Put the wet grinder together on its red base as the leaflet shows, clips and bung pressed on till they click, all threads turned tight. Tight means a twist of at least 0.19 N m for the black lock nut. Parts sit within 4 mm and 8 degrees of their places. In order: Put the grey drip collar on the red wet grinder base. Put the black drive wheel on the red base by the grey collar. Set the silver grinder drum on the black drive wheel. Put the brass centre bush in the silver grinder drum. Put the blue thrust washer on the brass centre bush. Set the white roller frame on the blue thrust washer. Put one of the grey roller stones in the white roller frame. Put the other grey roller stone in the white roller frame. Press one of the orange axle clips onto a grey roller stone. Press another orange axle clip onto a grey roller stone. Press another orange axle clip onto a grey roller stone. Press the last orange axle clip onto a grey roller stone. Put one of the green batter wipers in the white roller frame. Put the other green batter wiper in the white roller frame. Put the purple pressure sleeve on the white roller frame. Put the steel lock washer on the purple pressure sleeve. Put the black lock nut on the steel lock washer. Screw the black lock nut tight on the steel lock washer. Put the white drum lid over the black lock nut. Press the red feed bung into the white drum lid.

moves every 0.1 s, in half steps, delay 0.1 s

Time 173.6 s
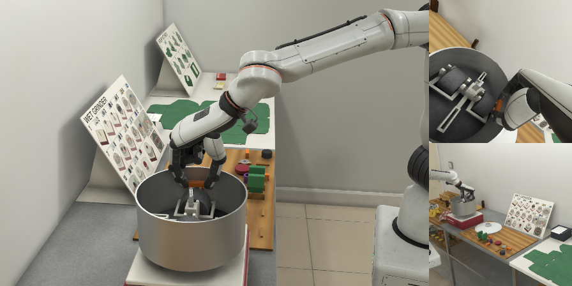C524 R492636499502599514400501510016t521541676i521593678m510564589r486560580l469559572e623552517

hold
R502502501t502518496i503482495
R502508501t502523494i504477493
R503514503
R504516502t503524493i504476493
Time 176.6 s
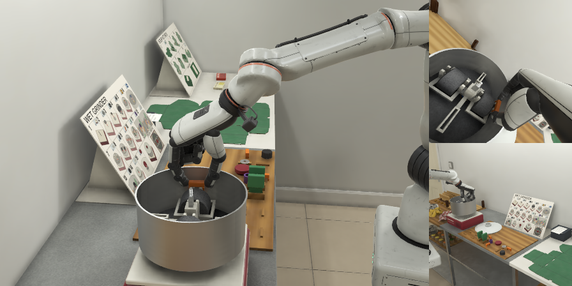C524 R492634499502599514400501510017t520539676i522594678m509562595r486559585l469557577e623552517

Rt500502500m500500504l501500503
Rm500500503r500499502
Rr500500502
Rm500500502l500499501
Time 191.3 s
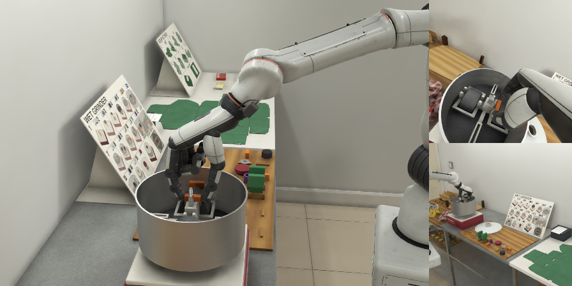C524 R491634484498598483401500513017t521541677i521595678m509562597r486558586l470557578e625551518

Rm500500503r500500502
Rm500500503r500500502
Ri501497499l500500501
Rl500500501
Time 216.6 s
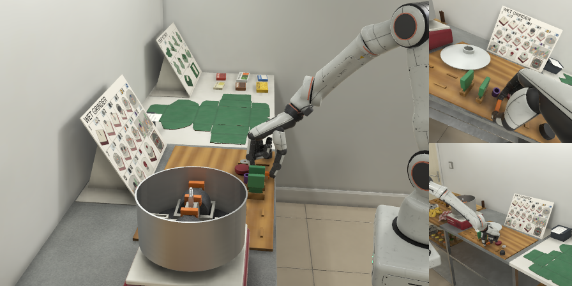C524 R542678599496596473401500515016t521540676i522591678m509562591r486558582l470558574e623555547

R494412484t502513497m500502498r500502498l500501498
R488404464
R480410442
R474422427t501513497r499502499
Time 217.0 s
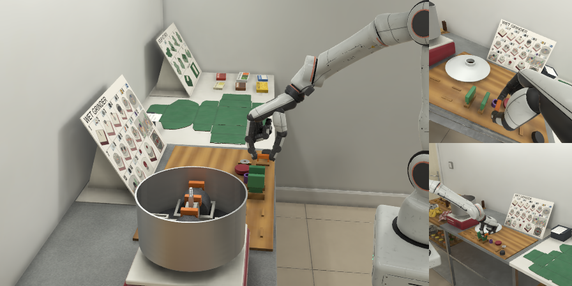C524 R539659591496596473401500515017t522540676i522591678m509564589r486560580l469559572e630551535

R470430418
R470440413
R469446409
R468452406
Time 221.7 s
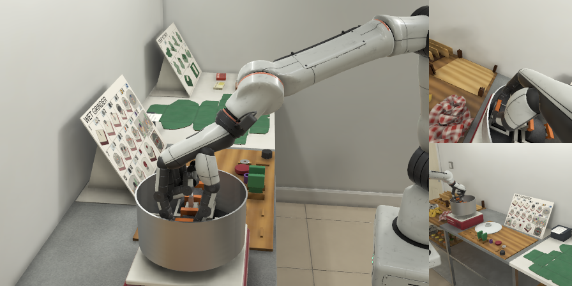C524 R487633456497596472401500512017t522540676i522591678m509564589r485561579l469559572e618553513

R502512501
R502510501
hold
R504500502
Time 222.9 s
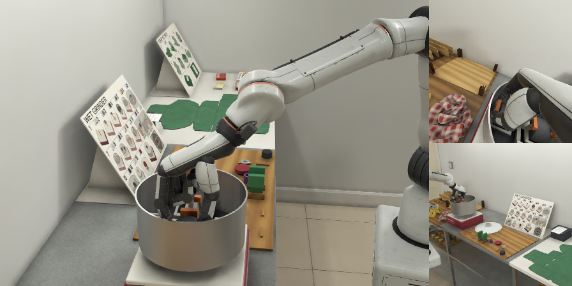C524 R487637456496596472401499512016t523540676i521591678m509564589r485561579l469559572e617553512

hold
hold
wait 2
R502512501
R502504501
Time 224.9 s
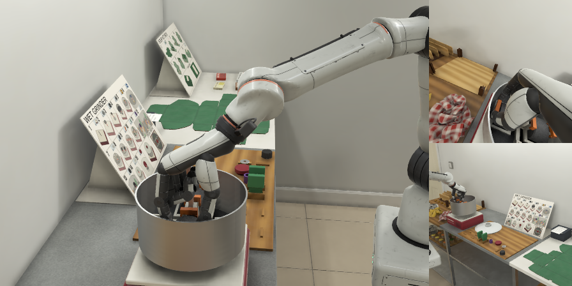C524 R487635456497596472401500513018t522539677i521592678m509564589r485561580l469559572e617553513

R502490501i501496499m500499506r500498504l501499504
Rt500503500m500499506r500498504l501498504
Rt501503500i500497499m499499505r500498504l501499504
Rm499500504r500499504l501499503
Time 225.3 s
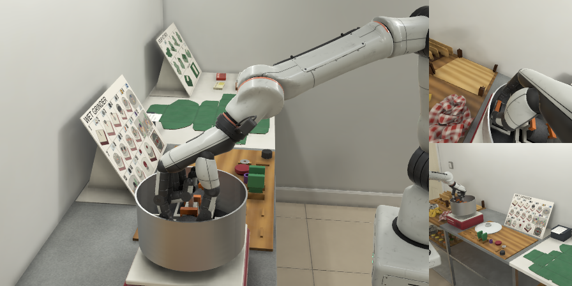C524 R487635456496596472401500513018t522538677i522592678m509562596r485558585l469557577e617553513

Rm500500504l501499503
Rr500500503
Rt500503499i500497499m500500503l501500502
Rr500500502
Rt500502499
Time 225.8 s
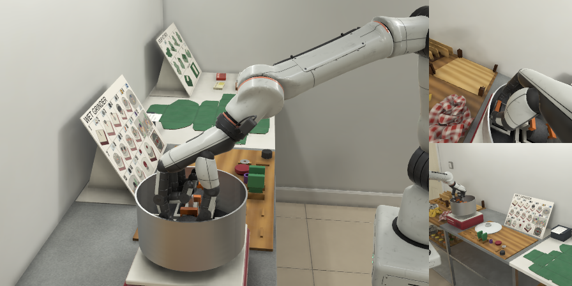C524 R487635456497596472401500512018t522538677i521593678m509562601r486558590l470556581e617553513

Rm500500502l500500501
hold
R504494502i500498500m500500501
R504482502t500501500i500499500m500500499
R502466501t500499500i500501500l500500499
R502446501t500498500i500501500
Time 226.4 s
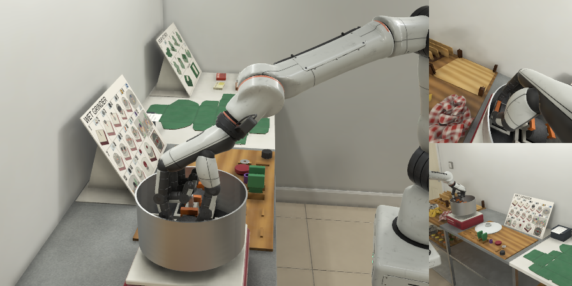C524 R487632456496596472401500513017t522538677i522592678m509561601r486558590l469556582e618553513

R502438501t500494500i500507500m500500502r500500501l501500501
R502444501t500496500m499500503r500499502l501500502
R503462503t500498500m499500503r500500503
R503480503m500500502r500499502l500500502
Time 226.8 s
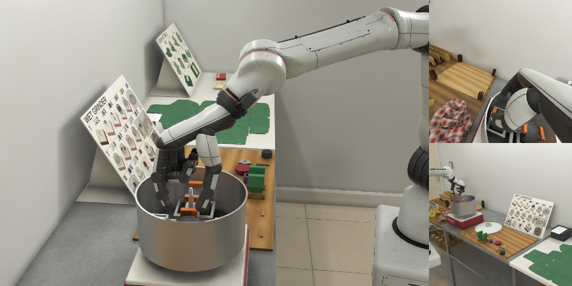C524 R487621456496596472401500513025t521533677i522599678m509561603r486558592l470556583e619553513

hold
R502500501r500500501
hold
Rm500501501 B500501500
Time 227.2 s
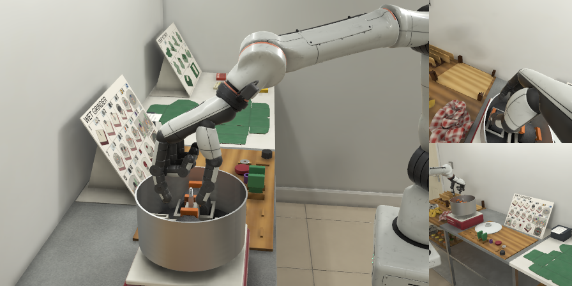C524 R487619456496596472401500513026t521533677i522600678m509561605r486557593l469556584e619553513

B500507500
B500519500
B500534500
B501545500
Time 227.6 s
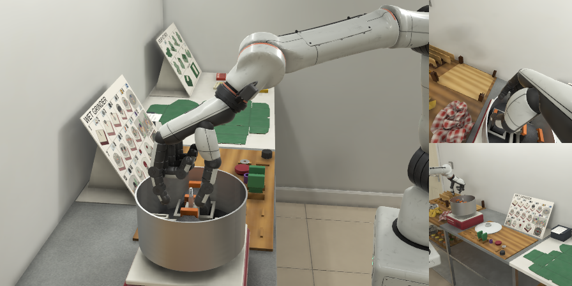C524 R485619451496596472401500513026t521533677i522600678m509562605r486557594l469556584e617553506

B501554500
B501558500
B500560500
B500558500
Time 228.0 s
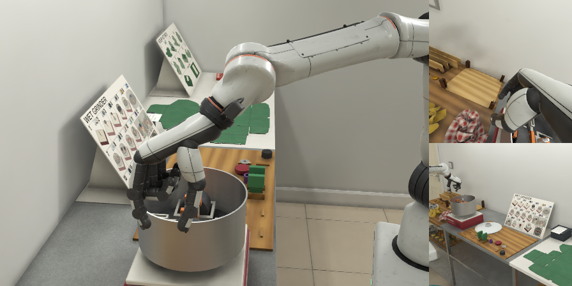C524 R478619428497596472401500513026t521533677i522600678m509562605r486557594l469556584e609553482

B501553500
B501543500
B500533500
B500520500
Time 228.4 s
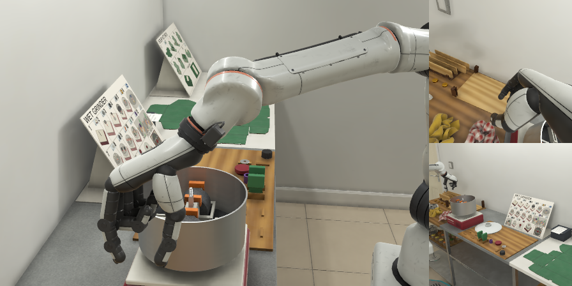C524 R471619408497596472401500513026t521534677i522600678m509562605r486557594l469556584e603553464

hold
hold
hold
hold
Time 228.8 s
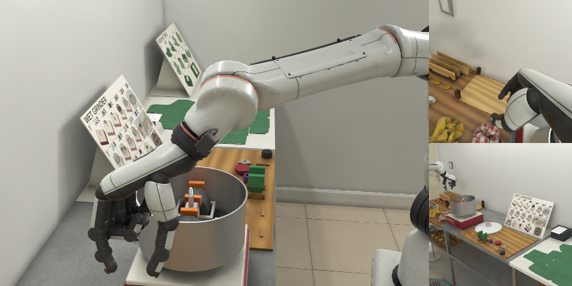C524 R470619405496596472401500513026t521534677i522600678m509562605r486557594l469556584e602553462

hold
hold
hold
Ri500501500
Rt500491502i501511502m499501508
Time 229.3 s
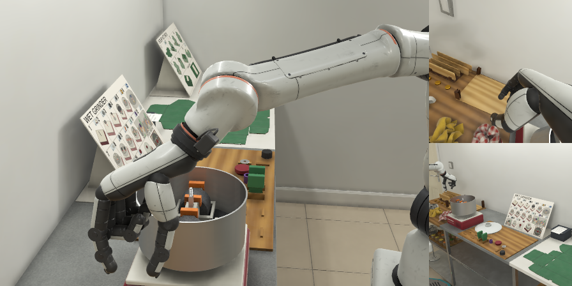C524 R470619405497596472401500513026t521534677i522600678m509562605r486557594l469556584e602553462

Rt499475503i501527503m498510539
Rt500466501i505538500m496547565
Rt501466498i510533497m500578557
Rt501475496i509520496m502573528
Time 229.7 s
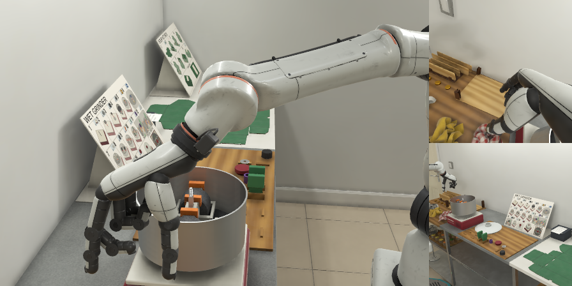C524 R470619405497596472401500513105t521498678i528640679m506608673r486557594l469556584e602553462

Ri506509498m502536504
Rm501514499
hold
R504494506t500504501i500496500m500495500
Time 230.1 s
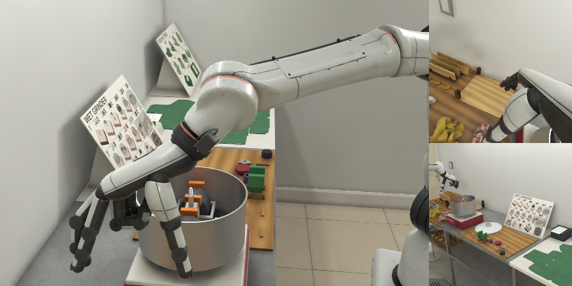C524 R470619405497596472401500513136t522485675i533647678m509649678r486557594l469556584e602553462

R508486517500504500500t500510501i500491500m500487500
R515480535500508500500t500515501i500490500m500487500
R523482559501516498500t499512500m500488500
R530486582501522498500t499511500i500492499m500488500
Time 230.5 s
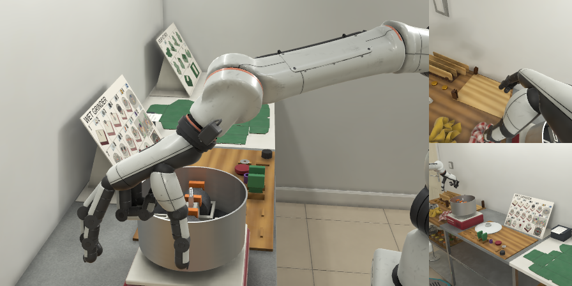C524 R473616412495596472402500519113t522500677i533635678m508633678r486557594l469556584e607551464

R535492596503524497500t500512500i500490500m500488501
R538496599503524497500t500512500i500489500m501488500
R537500601503524497500t500511500i500488500m501488500
R538502604503526497500t500510500i500489500m500488500
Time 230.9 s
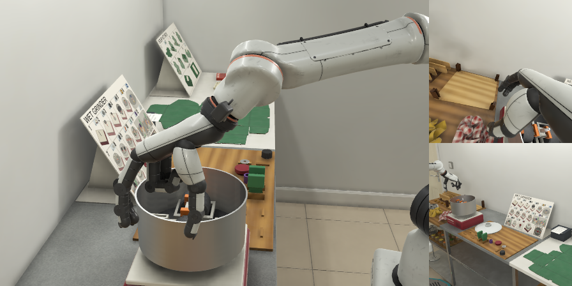C524 R480616433491596474407501537084t521514677i533621678m509617678r486557594l469556584e619550469

R538504604504526495500t500509500i500489500m500488500
R537504601504524495500t500509500i500488500m500488500
R536504603504526495500t500509500i500488500m500488500
R536504603504526495500t500509500i500488500m500488500
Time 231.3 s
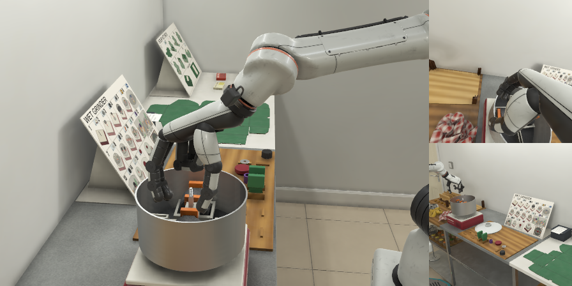C524 R489617455488597477416503554056t521526677i533605678m509601678r486557594l469556584e629550471

R535504600503526497500t500510500i500487500m500495500
R535506600503526497500t500510500i500493500m500495500
R537506601504526495500t500510500i500494500m500496500
R536504603504526495500t500505499i500496499m500495499r500500499
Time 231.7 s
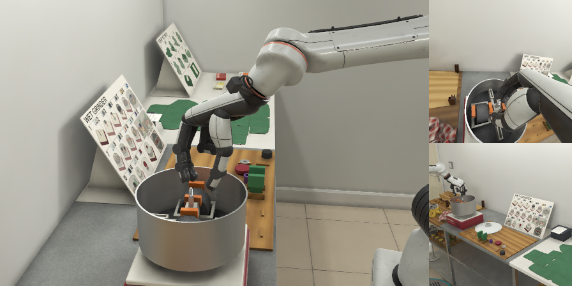C524 R496618477486597480428504569034t521538677i533594678m509593678r486557594l469556584e637551471

R536504603504526495500t500501500i500498500m500499500r500499500
R535506600504526495500t500502499i500498499m500499499
R535506600506526496500t501512497i500494498m500495498r500500497l501500498
R536504603506526496500t500501500i501500500m500500501r500501500l501500500
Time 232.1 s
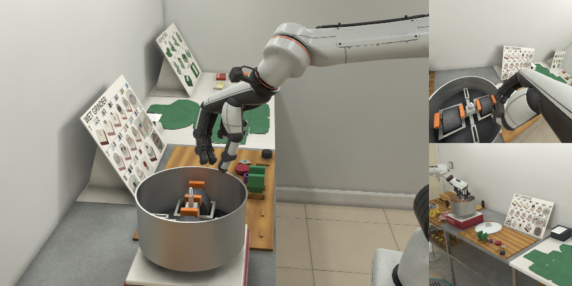C524 R504619499485598485443504582024t522544675i533589677m509589677r486557593l470556584e640551468

R535504600503526497500t500504499i500499500m500498500r500501499l501500499
R534506602503526497500t499495502i500503501m500503501r500500502l500499501
R534506602504526495500
R536506603504526495500l500500501
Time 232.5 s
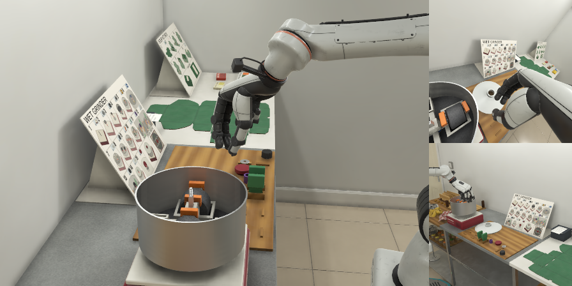C524 R512620521484598488459504591026t521543676i533590678m509590678r486557594l470555584e638551465

R535504600506526496500
R536504603506526496500
R534506602503526497500
R535510600503526497500
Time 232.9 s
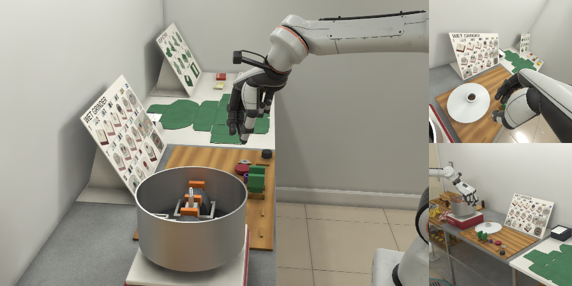C524 R520621543484598492477504597028t521542677i533591678m509591678r486557594l470556585e633550465

R533514599506526496500
R533522599506526496500
R532534597503526497500
R531546589503524497500
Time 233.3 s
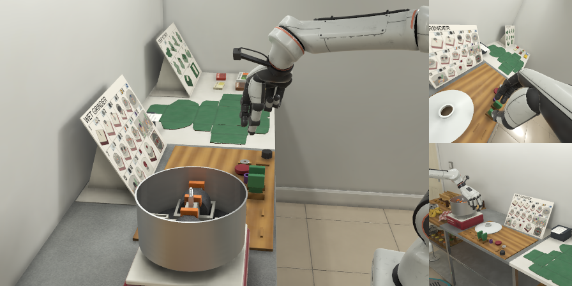C524 R528626564485599497496503600028t521542677i533591678m509591678r486557594l470556585e625550470

R528562581503522497500
R523574570505518498500
R519586555505514498500
R515592540505512498500
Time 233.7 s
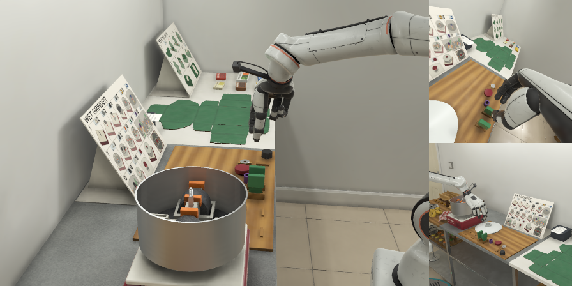C524 R534642580486599499509502600028t521542677i533591678m509591678r486557594l470556585e617550477

R510594527
R507584514503504499500
R502558505
R500532500
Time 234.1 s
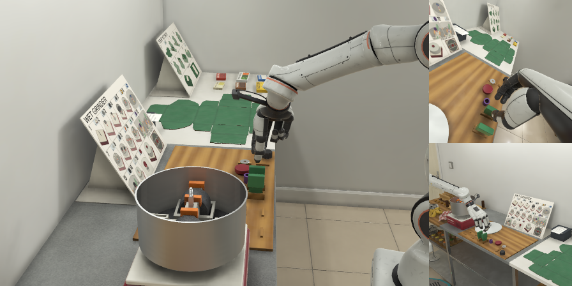C524 R535659584487599501513501599028t521542677i533591678m509591678r486557594l470556585e611552483

R501514498
hold
hold
hold
hold
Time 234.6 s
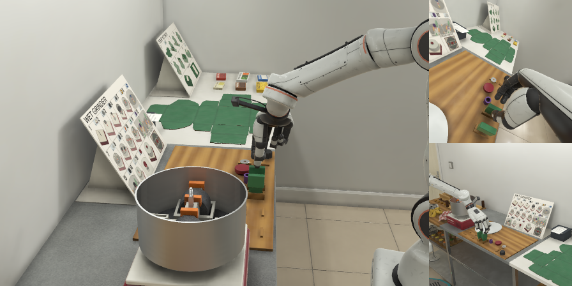C524 R535661584487599501513500599028t521542677i533591678m509591678r486557594l470556585e610552484

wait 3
R501508498
R501520498
R501528498
R500528500
R501522498
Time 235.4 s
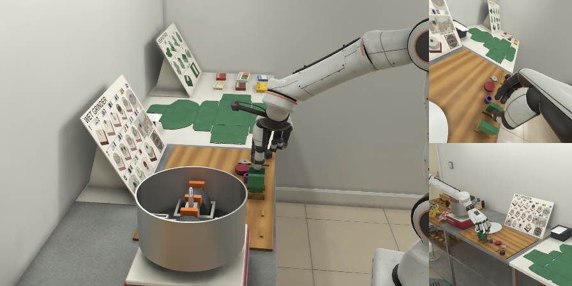C524 R535666584487599501513500599028t521542677i533591678m509591678r486557594l470556585e608552486

R501514498
R501506498
hold
hold
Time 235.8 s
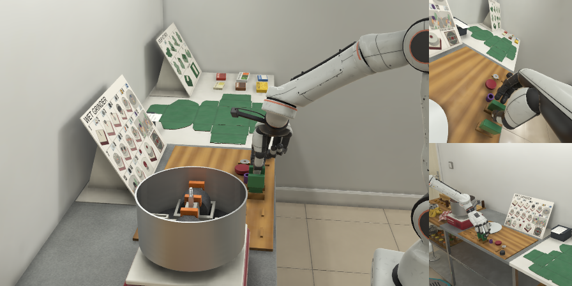C524 R535669583487599501513500599028t521542677i533591678m509591678r486557594l470556585e607553486

Rt500504500i500498500m500497500
Rt500506500i500496500m500495500
Rt500506500m500495500
Rt500505500i500496500m500495500
Rt500505500i500496500m500495500
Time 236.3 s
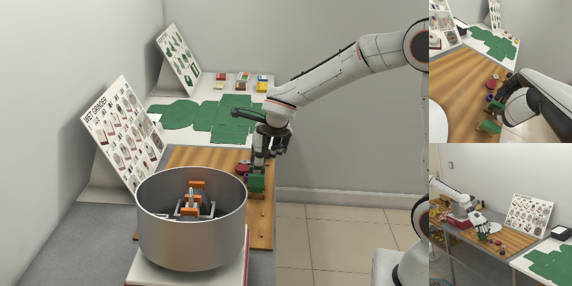C524 R535669583487599501513500599017t521548677i533587678m509586678r486557594l470556585e608553486

Rt500505500i500496500m500495500
Rt500501500i500496500m500499500
Ri500498500m500501499
Rt501515495i499495498m499493497r500500498l500500498
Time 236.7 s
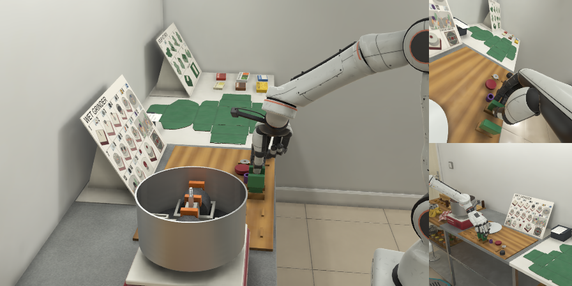C524 R535669583487599501513500599012t521550677i534583678m509583678r486557594l470556585e608552486

Rt503528490i498490496m499487495r500500496l501500496
Rt504537485i497485494m499482492r500500496l501501496
Ri497484494r500500496l501501496
Rr500500496l501501496
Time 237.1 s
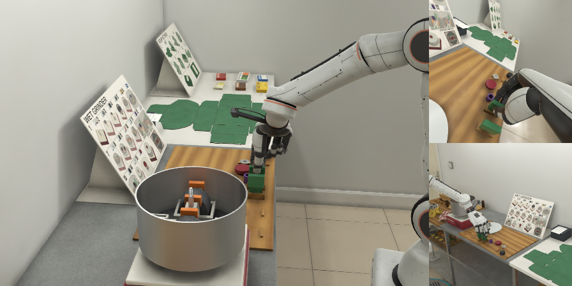C524 R535669583487599501513500599008t521553676i533582678m509582678r486557590l470556581e608553486

Rr500501496
Rr500501496l500501497
R502496501r500501496l500501497
R502482501
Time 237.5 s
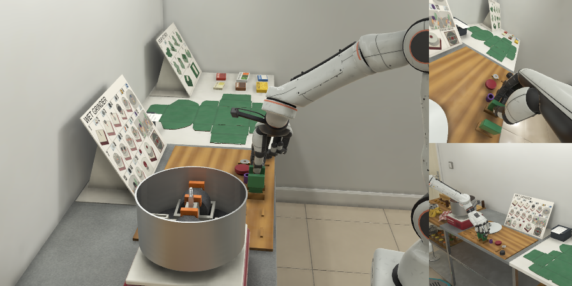C524 R535669583487599501513500599008t521553677i533582678m510582678r486558585l470558576e608553486

R501464498r499501497l500501497
R500438496
R497416492r500502498l500501498
R491402482
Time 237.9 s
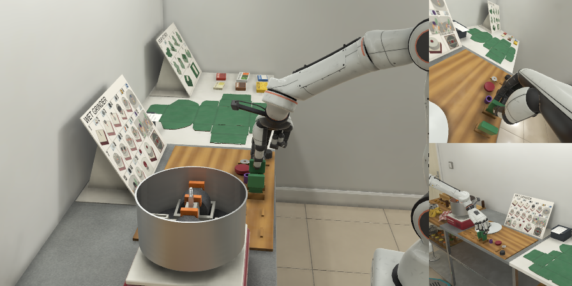C524 R535659583486599502513500599008t521553677i533582678m510582678r486558581l469559573e612551482

R483402470500500500500r500502498
R474406455502498501500
R468418441
R464428430500498500500
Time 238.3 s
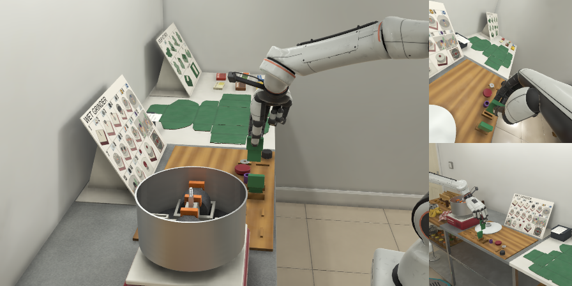C524 R530638576486599503513499599008t521553677i533582678m510582678r486560579l469559572e618550475

R458438423499498502500
R455446417501498503500
R453452416
R452460414500498500500
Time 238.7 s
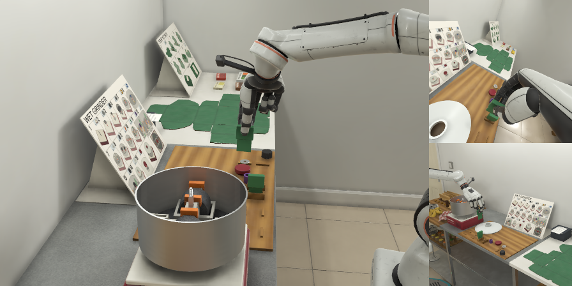C524 R521625559485599505512496599008t521553677i533582678m510582678r486560579l469559572e621550472

R450466413499498502500
R451470411499498502500
R449470410501498503500
R449470410
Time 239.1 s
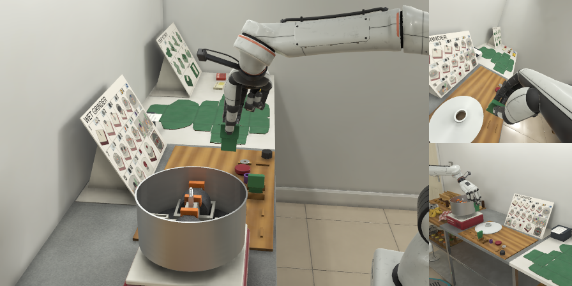C524 R509618540484598507512495599008t521553677i533582678m510582678r486560579l469559572e620550472

R451470411499498502500
R451470411499496502500
R449468410501496503500
R451470411
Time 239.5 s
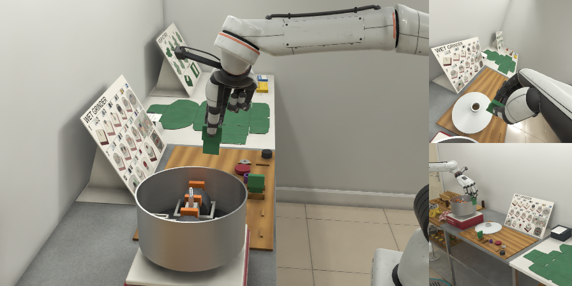C524 R498611521482598509510493599008t521553677i533582678m510582678r486560579l469559572e613550471

R450472408499498502500
R449476410502498501500
R448482408502498501500
R448494408501498503500
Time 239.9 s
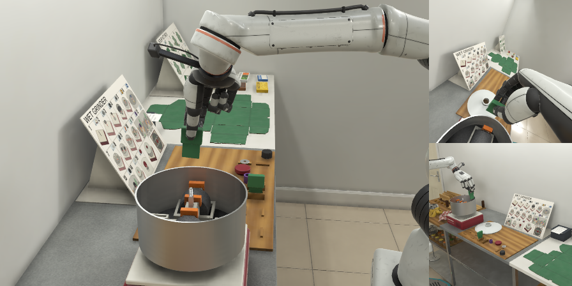C524 R487605501481598511510491599008t521553677i533582678m510582678r486560579l469559572e602552468

R449508410
R453530416501498503500
R460554429
R473572452499498502500
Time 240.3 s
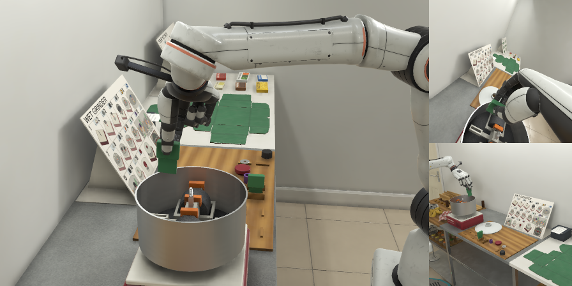C524 R475609483480597513509489599008t521553677i533582678m510582678r486560579l469559572e590556463

R486576474
R496562489499498502500
R501540498
R504518502
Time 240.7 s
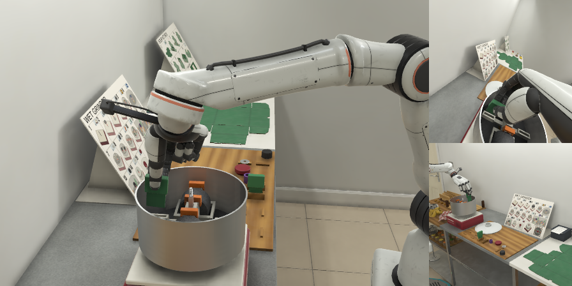C524 R472624477480597513509489599008t521553677i533582678m510582678r486560579l469559572e588558461

hold
hold
hold
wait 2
R503498503
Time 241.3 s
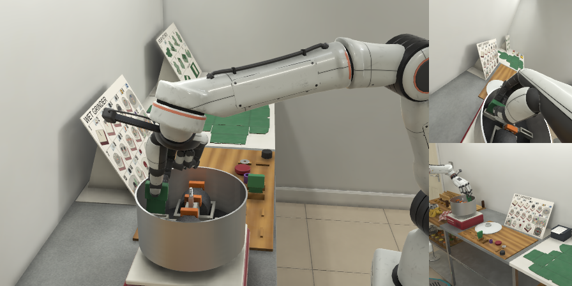C524 R472625477479597513508489599008t521553677i533582678m510582678r486560579l469559572e588558461

hold
hold
R504496502
hold
hold
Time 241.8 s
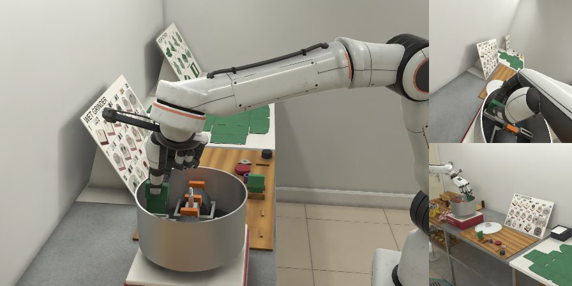C524 R472625477479597513508489599008t521553677i533582678m510582678r486560579l469559572e588558461

hold
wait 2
R502502501504500502500
R503506499505500503500
R503508499
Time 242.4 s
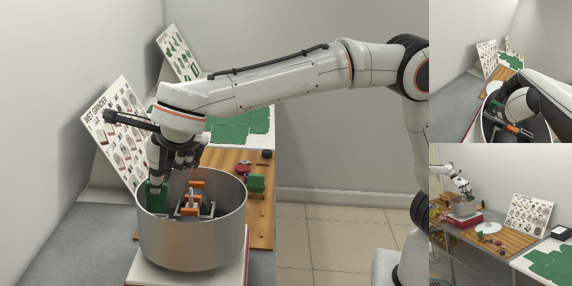C524 R472626477479597515508487599008t521553677i533582678m510582678r486560579l469559572e588558461

R502506501501500503500
hold
hold
hold
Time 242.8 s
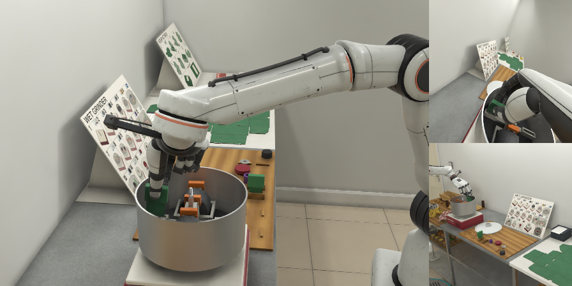C524 R472627477478596515509487599008t521553677i533582678m510582678r486560579l469559572e588558461

R504498500
R506498496
R507500494
R507500494
hold
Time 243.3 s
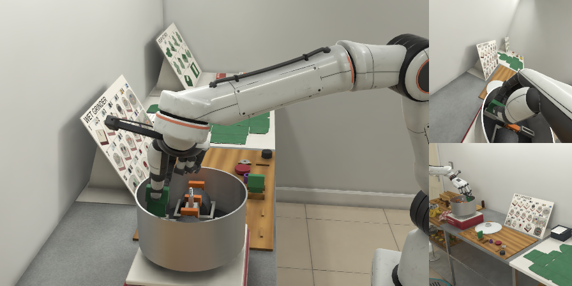C524 R473627476478596515509486599008t521553677i533582678m510582678r486560579l469559572e589557461

R504500502
R501502507495500496500
R498502510492500494500
R494502513490500493500
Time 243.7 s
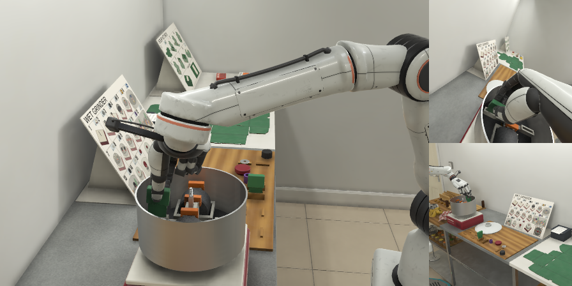C524 R473628476479597514508488599008t521553677i533582678m510582678r486560579l469559572e588558461

R495502511491500496500
R498500508495500497500
hold
hold
